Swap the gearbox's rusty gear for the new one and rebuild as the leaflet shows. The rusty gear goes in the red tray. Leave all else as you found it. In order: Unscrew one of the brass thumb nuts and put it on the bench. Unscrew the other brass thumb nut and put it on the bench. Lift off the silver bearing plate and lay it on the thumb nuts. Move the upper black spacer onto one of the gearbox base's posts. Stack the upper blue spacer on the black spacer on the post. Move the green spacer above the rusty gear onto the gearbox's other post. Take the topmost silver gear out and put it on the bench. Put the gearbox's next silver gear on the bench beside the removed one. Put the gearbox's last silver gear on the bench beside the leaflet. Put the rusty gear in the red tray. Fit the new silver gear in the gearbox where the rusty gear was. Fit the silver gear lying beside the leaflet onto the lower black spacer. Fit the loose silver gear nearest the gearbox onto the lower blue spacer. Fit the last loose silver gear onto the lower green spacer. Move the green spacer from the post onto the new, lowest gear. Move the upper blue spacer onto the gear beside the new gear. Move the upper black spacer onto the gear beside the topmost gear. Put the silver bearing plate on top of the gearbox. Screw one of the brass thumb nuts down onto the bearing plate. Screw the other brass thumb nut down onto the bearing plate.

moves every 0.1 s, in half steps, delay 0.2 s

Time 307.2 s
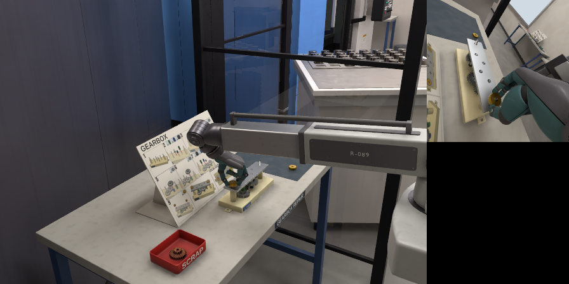C523 R511671559500600500599500514025t514527622i524567623m506567622r492528565l483531557e505618538

Rr500501499
Rt501505498i499498499m500498499r500500499
R499500502498498499500t499500500i500499500m500500499r500499500
R499500502500496500500t500499500i500501500
R499500502500496500500m500501500
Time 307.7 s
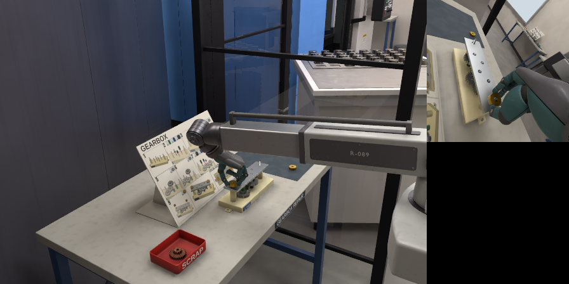C523 R511671559500600500599500512026t514527622i524568623m506568623r492528565l483531557e505618539

R502500501500482500500t500499500i500501500
R501500503500458500500t500499500i500501500m500502500
R500500500500430500500t500496500i500503500m500504500
R500500500500404500500i500503500m500503500
